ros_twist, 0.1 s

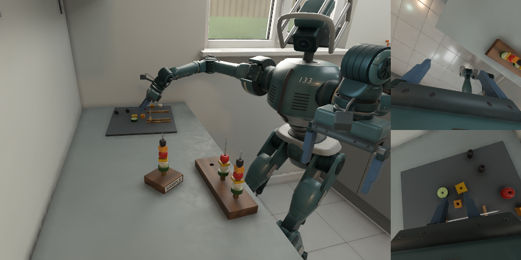R 487 -574 65, 53 -29 -80, -48 -88 0, 36. L 512 381 232, 0 0 -100, 0 -100 0, 110. Base. Camera 989 547 508, -55 -72 -42, -80 59 3

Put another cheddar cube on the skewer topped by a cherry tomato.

right_twist: {linear: {x: 0.000, y: 0.000, z: 0.000}, angular: {x: 0.00, y: 0.00, z: 0.00}}
right_gripper: {position: 0.036}
left_twist: {linear: {x: 0.000, y: 0.000, z: 0.000}, angular: {x: 0.00, y: 0.00, z: 0.00}}
left_gripper: {position: 0.110}
cmd_vel: {linear: {x: 0.000, y: 0.000}, angular: {z: 0.00}}
